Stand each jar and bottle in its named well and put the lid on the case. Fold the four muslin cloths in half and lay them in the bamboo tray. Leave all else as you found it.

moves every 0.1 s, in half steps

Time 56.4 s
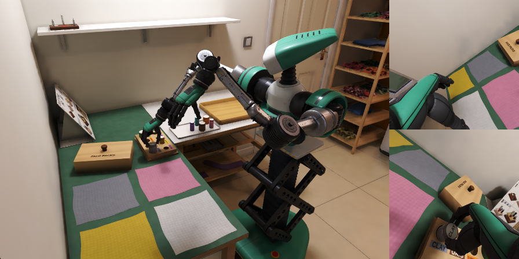C528 R442680557499600499405499467034t515521624i524570625m506571625r490542556l478542551e513590622 L489608478499600500586501550096t515512623i521394624m504394625r487393622l472396602e571607451

R500500498
R500502500
hold
R500502500
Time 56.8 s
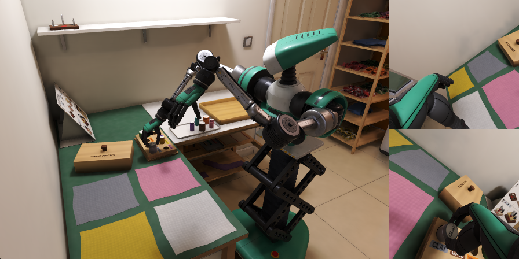C528 R442680557499600499405499467034t515521624i524570625m506571625r490542556l478542551e512590622 L489608478499600500586501550096t515512623i521394624m504394625r487393622l472396602e571607451

R502504500
R502504500
hold
R500500500
hold
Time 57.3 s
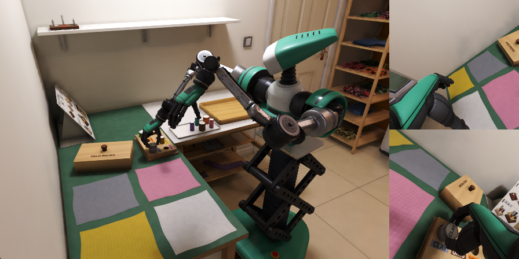C528 R442681557499600499405499467034t515521624i524570625m506571625r490542556l478542551e512590622 L489608478499600500586501550096t515512623i521394624m504394625r487393622l472396602e571607451

hold
R500502500
R500504500
R500506498
